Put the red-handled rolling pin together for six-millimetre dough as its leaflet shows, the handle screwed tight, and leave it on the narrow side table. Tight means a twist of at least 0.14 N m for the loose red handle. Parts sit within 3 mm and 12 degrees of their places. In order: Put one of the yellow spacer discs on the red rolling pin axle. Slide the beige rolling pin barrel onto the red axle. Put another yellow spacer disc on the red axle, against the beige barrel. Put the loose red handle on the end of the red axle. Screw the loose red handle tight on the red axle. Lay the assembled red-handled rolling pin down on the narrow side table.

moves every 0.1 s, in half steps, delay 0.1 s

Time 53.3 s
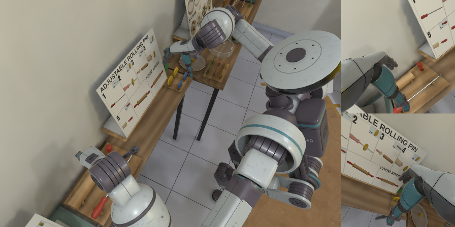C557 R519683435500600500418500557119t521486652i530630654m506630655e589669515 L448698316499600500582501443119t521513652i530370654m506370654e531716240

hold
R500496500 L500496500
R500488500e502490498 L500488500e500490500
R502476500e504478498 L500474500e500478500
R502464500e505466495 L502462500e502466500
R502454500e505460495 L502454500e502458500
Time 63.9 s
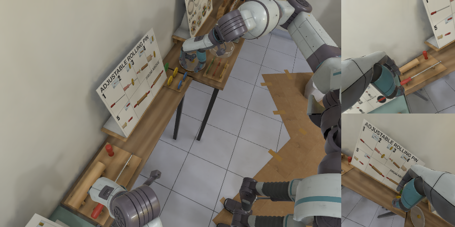C557 R533669425501600500409501542010t522535652i524575653m509555592e654635478 L463691290500600500591500458041t522472653i530412654m506410654e534684186

R535548594t500511498i501491498m500500498 L442582516
R535548594t499500500i499503500m500500501 L439582508t500501500
R530550593i499506501 L444582504
R517550587 L454576503
R501552576t500498501 L466570501
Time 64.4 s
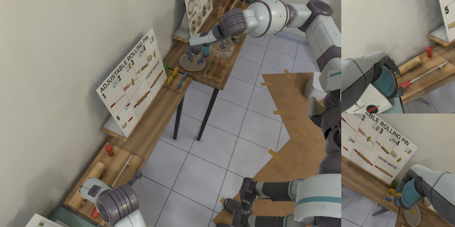C557 R541681447500600500409500542008t521538653i523577654m508555593e673637477 L450709294501600500591500458045t521475653i530409655m506409654e534691191

R477556561 L481558500
R456560549 L491546499
R434562536e443516507 L496530499
R421564527 L497520499500500500500
R419564522
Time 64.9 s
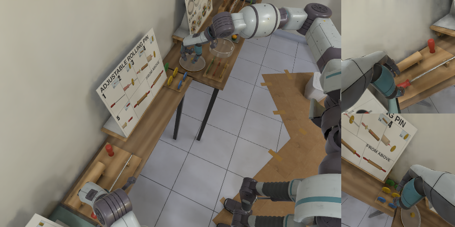C557 R534696462501600500409501542012t521536654i523580655m508555593e670640477 L445723294500600500591500458045t521475653i530409655m506409654e536696193

R426566519
R439564515
R456560509
R474550505
R487542500
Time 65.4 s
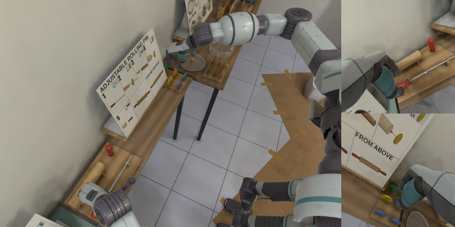C557 R517712467501600500409501542012t521536654i523580655m508555593e654647477 L445724294500600500591500458045t521475653i530409655m506409654e536696193

R496530499
R497520499
hold
hold
hold
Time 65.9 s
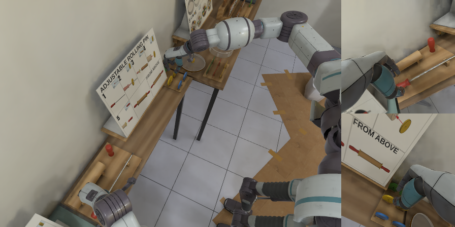C557 R516719468500600500409500542012t521536654i523580655m508555593e652650477 L445724294500600500591500458045t521475653i530409655m506409654e536696193

hold
hold
R499508503498500501500 L496508499
R498516505 L494516500
R494528506e496502499 L491528499498500501500
R494534506 L489534499
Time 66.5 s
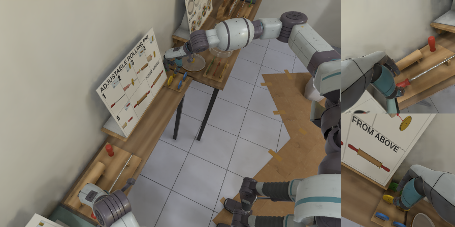C557 R515721468500600500409500542012t521536654i523580655m508555593e652651477 L444726294500600500591500458045t521475653i530409655m506409654e536697194

R496540506 L493540498
R499542503 L497540499
R500540500 L500538500
R500534500 L501536502
R500530500 L501532502
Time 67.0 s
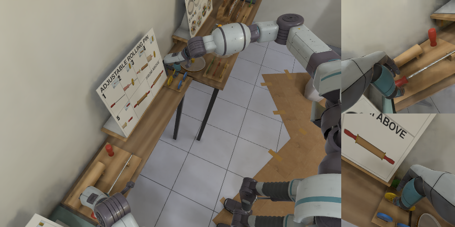C557 R514731469500600500409500542012t521536654i523580655m508555593e650653476 L443736294500600499591500458045t521475653i530409655m506409654e538700195

R500522500 L500522500
hold
R499504498 L502504499
L500500500
hold
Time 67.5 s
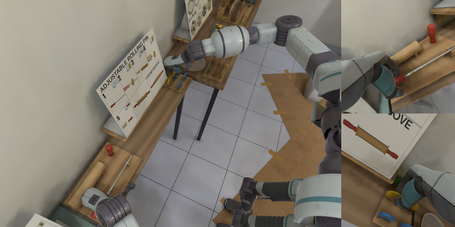C557 R514735469500600500409500542012t521536654i523580655m508555593e649655476 L443740294500600500591500458045t521475653i530409655m506409654e539702195

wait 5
L501500502
hold
hold
hold
hold
R501498502
hold
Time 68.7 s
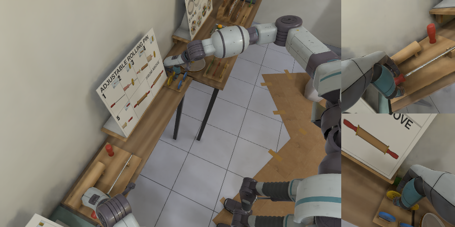C557 R514735469500600500409500542012t521536654i523580655m508555593e649655476 L443740294500600500591500458045t521475653i530409655m506409654e539702195

hold
hold
L499498498
L499496498502502499500
hold
hold
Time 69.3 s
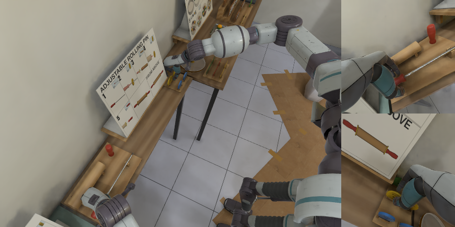C557 R514735469500600500409500542012t521536654i523580655m508555593e650655476 L443740294500600500590500457045t521475653i530409655m506409654e539701195

hold
Rt500505500i500497500 Lt500496500i500504500m500503500
Rt500507500i500496500 Lt500495500i500505500m500505500
Ri500496500 Lt500495500i500505500m500505500
Rt500506500i500496500 Lt500496500i500505500m500505500
Rt500505500i500496500 Lt500496500i500505500m500505500
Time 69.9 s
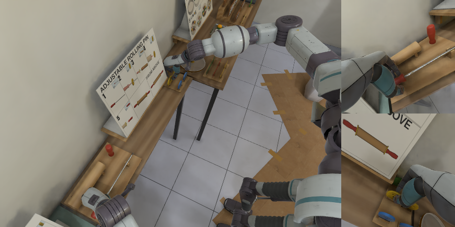C557 R514735469500600500409500542003t521542654i524576655m508555593e650655476 L443740294500600500590500457035t522470653i530415655m506414654e539701195

Rt500505500i500495500 Lt500496500i500506500m500505500
Rt500505500i500495500 Lt500496500i500506500m500505500
Rt500505500i501495500 Lt500496500i500506500m500505500
Rt500502499i500498499 Lt500496500i500506500m500506500
Rt501506498i501495498m500500498 Lt500496500i500500499m500500499
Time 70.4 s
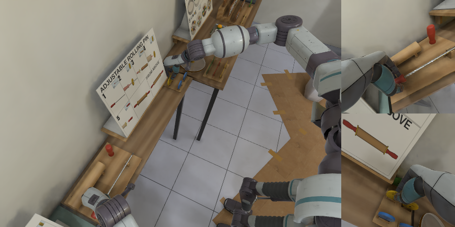C557 R514735469500600500409500542000t521548654i524571656m508555593e650655476 L443740294500600500590500457022t522464653i530422655m506420655e539701195

R500502500t501509496i501491496m501499496 Lt500496499i500505499m500503499
Rt501511496i502490496 Lt501486496i500511497m500506498
Ri502490497m500500496 Lt502478493i500517495m500509497
Rm500500496 Lt502476492i500518493m500510496
Rm500500496 Lt502475492i499519493m500511496
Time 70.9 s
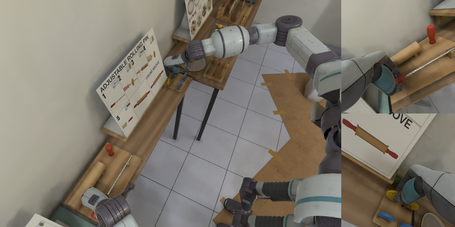C557 R514735469500600500409500542000t521549653i525570655m509554588e649655476 L443740294500600500590500457018t522462653i530424655m506422655e539701195

Rm500500496
hold
Rm500500496
hold
R500494500m500500496 L501496497
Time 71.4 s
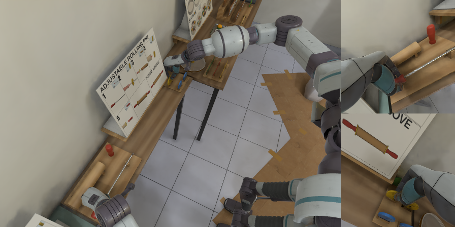C557 R514735469500600500409500542000t521549653i525570655m509554582e649655476 L443740294500600500590500457018t522462653i529425655m506422655e539701195

R500488500 L501488497
R500474500m500501498 L502476499
R501458497e506480504 L502458499
R504442499e506474504 L509450501502498499500
R504434499e512474504 L523452505506498498500t502477492i500516495m500508497
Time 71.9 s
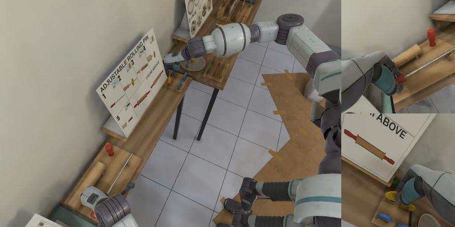C557 R514729469500600500409500542000t521549653i525570655m509555579e650653476 L443734294500600500590500457018t522462653i529425655m506423655e538700194

R508432493499496504500e520476504 L546462511510496499500t501479493i500514495
R521440482498492507500 L572476517516494499500t502477492i500516495
R538448468498486513500t503509497m500501500 L592486521520494497500t502474491i500517494m501509497
R554456456498480518500 L603492523522494497500e551506459
R564464446497476522500 L607498527524492496500
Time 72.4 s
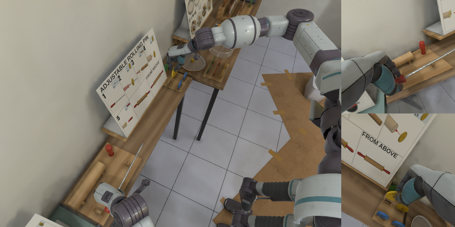C557 R519714464493600499407494536000t521549653i525570655m509556579e658647477 L459727299501599513592504461018t521462653i529426655m506423655e544699188

R566470441495474523500 L605502527524492496500m500509496
R565474437493472523500 L595510524526492495500
R561478437491472524500 L582518522528492495500
R549482434492474526500 L566528519532492493500
R535490429492474526500 L553538520534490495500
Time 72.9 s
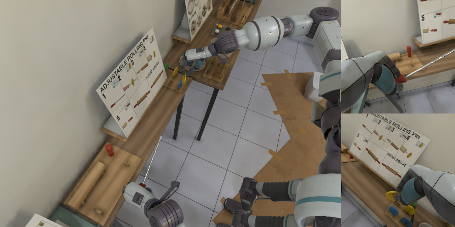C557 R535706448473596492404474514000t521549653i525570655m509556579e682642475 L484729306502593536595509470018t521462653i529426655m505423654e561705180

R517498422490474527500 L544546518536490494500
R502504419488474527500 L540548518536488494500
R494508422490476525500 L535546515535488496500
R492510427491478522500 L534542514530490496500
R494508432490480520500 L530538513528492497500
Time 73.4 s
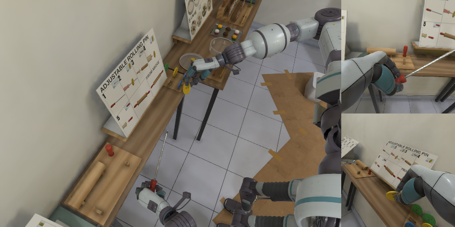C557 R536705428455587478412454496000t521549653i525570655m509556579e689642473 L495739312501578563598513483018t521462653i529426655m505423654e586718180

R496508444491486518500 L525530510522494497500
R496506459494490513500 L517522507516494499500
R497506467495492510500 L513514506513496500500
R496504470495492510500 L513516506512496498500
R497504473495494510500 L513516506512496498500
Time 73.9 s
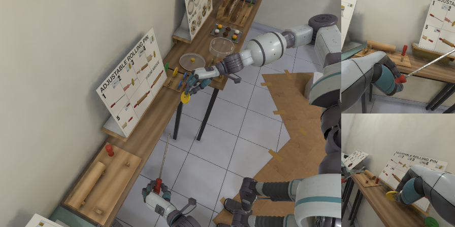C557 R535706415447579467419442490000t521549653i525570655m509556579e687651473 L500746314499565576599513490018t521462653i529426655m505423654e603725185

R499502473495494510500 L513516506512496498500
R498502469495494510500 L515516506512496498500
R495502461496494512500 L515518507515496499500
R495506455494492513500 L518522509516494499500
R497506454494492515500 L520524510518494498500
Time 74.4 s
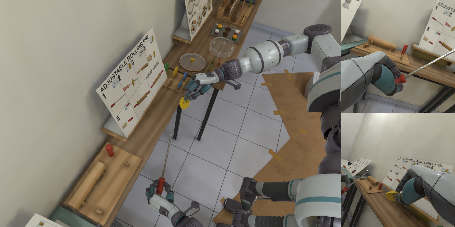C557 R534706406443573462425435488000t521549653i525570655m509556579e688661471 L503749316497557582599512494018t521462653i529426655m505423654e610728187

R495504449493490517500 L522528509520494497500
R492508429491490522500 L525542512526492495500
R489510408489488529500e492642441 L526560514532490495500
R490514398488490532500e490658423 L524580515537490496500
R489512396486490534500 L518592511537488496500
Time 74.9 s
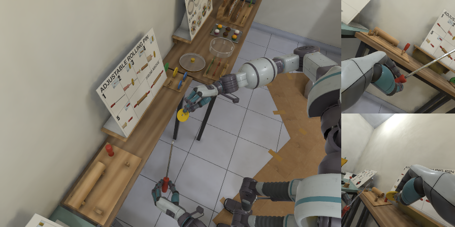C557 R532708388434557451441420487000t521549653i525570655m509556579e686685463 L509760320493537593599509504018t521462653i529426655m505423654e621731192

R487510396486492534500t504509497 L511602507536488494500
R487512395488494534500 L508604506536490494500
R489512394490498533500 L504596505532490495500
R487512395490498533500 L504582505526492495500
R489510396490500533500 L504558505518494498500
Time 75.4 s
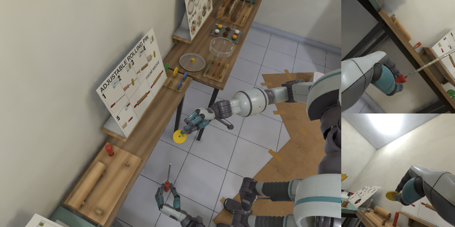C557 R528709360423530443468406493000t522549653i525570655m509556579e682721437 L511784322484507599599502515018t521462653i529426655m505423654e613734196

R488512398492500532500 L503536503510496499500
R484516406495500529500 L503516501504498499500
R480520418496500525500 L501504502
R474524437496500518500
R470528455498500511500
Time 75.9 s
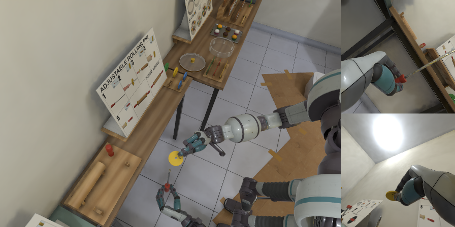C557 R524712336418506442494400499000t522549653i525570655m509556579e674742408 L512790322482500598598500518018t521462653i529426655m505423654e610737200

R469528473500500506500 L500500500
R474526479499500504500
R481518488
R489510491
R495506498
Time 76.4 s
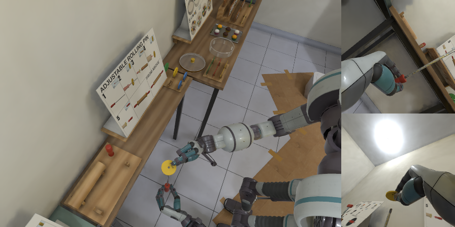C557 R517718329418501443499400500000t522549653i525570655m509556579e665747398 L511790322482501598598500518018t521462653i529426655m505423654e610737200

hold
hold
hold
Lt504474491m501508497
hold
hold
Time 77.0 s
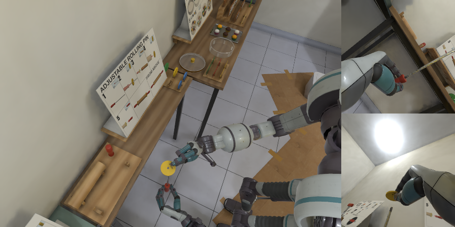C557 R517718329418501443499400500000t522549653i525570655m509556579e665747398 L512790322482501598598500518018t522462653i529426655m506423654e610737200

hold
hold
R500500500501500502500
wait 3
R502506499496500501500 L500500500502500499500
R504512501491500503500
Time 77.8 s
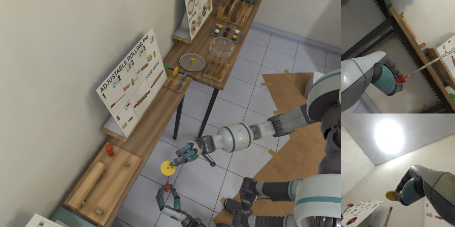C557 R517718329418501443500400500000t522549653i525570655m509556579e665747398 L512790322482501598598500518018t522462653i529426655m506423654e610737200

R506522500485500505500 L500500500504500501500
R506528500481500507500 L500500500504500501500
R506532500483502506500
R504528499487502505500 L499500498502500499500
R502520499492500503500
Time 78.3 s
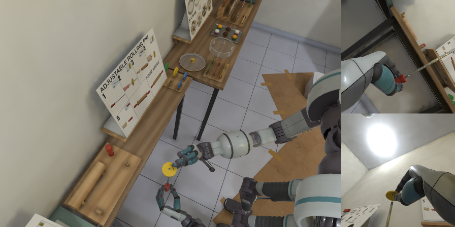C557 R519724330418489444504401513000t522549653i525570655m509556579e666750389 L511790322482498598598499518018t522462653i529426655m506423654e609737201

R500512500 L500500500
hold
hold
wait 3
R499502498
R501504496501500497500
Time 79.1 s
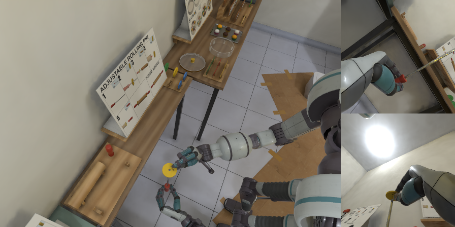C557 R519726329418487444505401515000t522549653i525570655m509556579e666750387 L511790322482497598598499518018t522462653i529426655m506423654e609737201

R501508496
R499510498
R499510498
R500510500502500499500
R500510500
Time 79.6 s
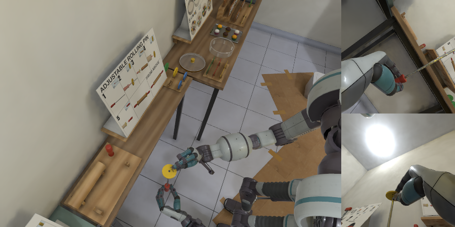C557 R519729329418489444504401515000t522549653i525570655m509556579e666750387 L511790322482498598598499518018t522462653i529426655m506423654e609737201

R500510500
R500508500
hold
hold
hold
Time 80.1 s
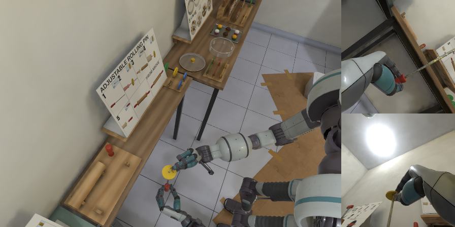C557 R519731329418489444503401514000t522549653i525570655m509556579e666750387 L511790322482497598598499518018t522462653i529426655m506423654e609737201

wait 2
R500512500
R500526500
R500548500
R500566500
R499578498
R499582498
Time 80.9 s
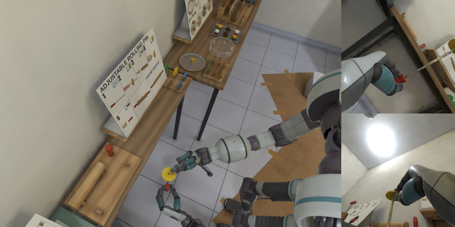C557 R519740329418489444504401514000t522549653i525570655m509556579e665751385 L511790322482498598598499518018t522462653i529426655m506423654e609737201

R497584499
R500586500499500498500
R500586500
R499586498
R499582498
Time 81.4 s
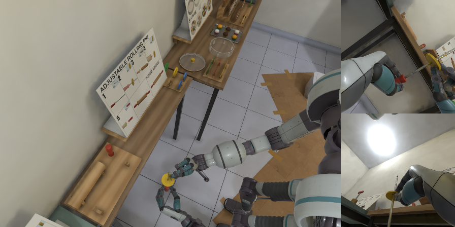C557 R519761329418489444504401515000t522549653i525570655m509556579e659752380 L511790322482498598598499518018t522462653i529426655m506423654e609737201

R499576498
R500562500
R497544499
R497526499
R499514498t502509498i501490497
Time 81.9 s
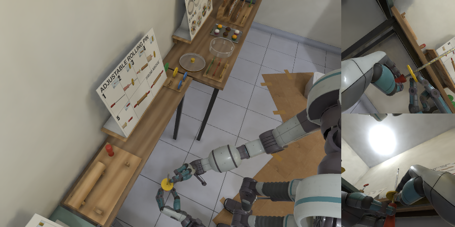C557 R519779329418489444504401515000t522549653i525570655m509556579e651753376 L511790322482497598598499518018t522462653i529425655m506423655e609737201

hold
R500500500
hold
hold
hold
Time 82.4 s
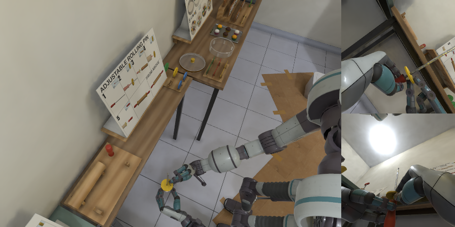C557 R519781329418489444503401514000t522548653i525570655m509556579e650753376 L511790322482497598598499518018t522462653i529425655m506423655e609737201

R500500500t502505498i501495498
R503498501t500499500i500499500
R503498503i500501500
R503498503
R503498503t500499500i500501500
R505496502i500501500
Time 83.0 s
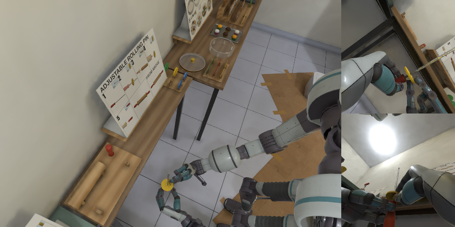C557 R520780329418489444503401514000t522547654i525571655m509556579e651753376 L512790322482497598598499518018t522462653i529426655m506423655e609737201

R509498507t500495500i499505500m500500501
R517500511t500493500i499506500m500501504
R526500519t500495500i499504500m500498508
R536496525i500501500m500498510
R547490532
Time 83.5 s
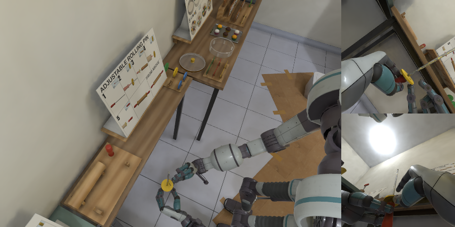C557 R523780332418489444503401514006t521540654i524577655m509556583e654753378 L511790322482497598598499518018t522462653i529426655m506423655e609737201

R555484536m500500503
R547474532m500500503
R536472524
R519480512
Rm500500501
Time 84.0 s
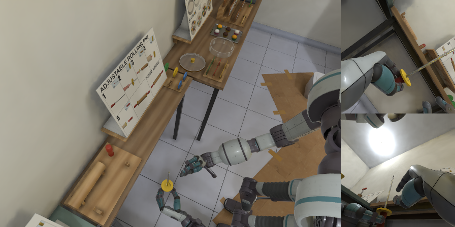C557 R535774340418490444503401514005t521540654i524577655m509554592e669750386 L512790322482497598598499518018t522462653i529426655m506423655e609737201

hold
hold
hold
hold
Rt500494501i499508501m499500505
Rt499478503i500525503m498506526
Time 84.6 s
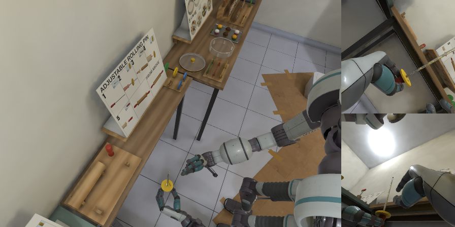C557 R535774340418489444503401514006t521540654i524577655m509554593e669750386 L511790322482497598598499518018t522462653i529426655m506423655e609737201

Rt500460501i502534502m497533552
Rt500457498i503537498m498563553
Rt501468496i505528496m499561532
Ri505517496m499541508
Rm500520499
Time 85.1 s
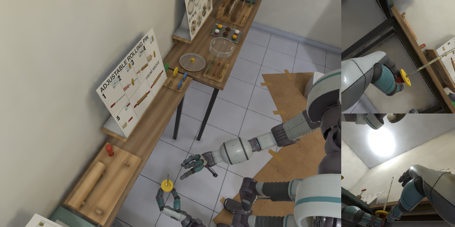C557 R535774340418489444503401514111t521490653i528625655m506617655e669750386 L511790322482497598598499518018t522462653i529426655m506423655e609737201

Ri501503499
Rm500504500
hold
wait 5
R498490505501498497500t500504501i500496501
R497478510502494493500t500508501i500492501m500496500
